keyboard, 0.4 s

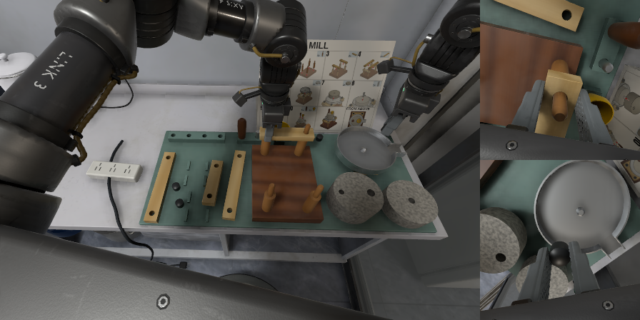R 385 417 397, -1 100 0, 53 0 85, 22. L 80 473 430, 0 100 0, 3 0 100, 35. Base. Head 12 55. Camera 1379, 0 82 57, 100 0 0

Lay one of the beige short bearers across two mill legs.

R> x22 L> r9 z13
